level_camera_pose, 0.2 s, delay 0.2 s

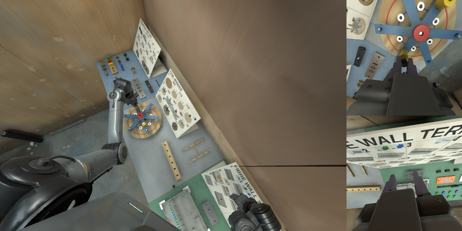R 313 741 -161, 0 100 0, 52 0 -86, 46. L -271 787 410, 0 100 0, -64 0 -77, 17. Base. Head 29 68. Camera 969, 0 93 38, 100 0 0
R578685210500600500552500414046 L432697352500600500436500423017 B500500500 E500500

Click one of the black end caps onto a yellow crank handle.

L432698352500600500436500423000 E499500
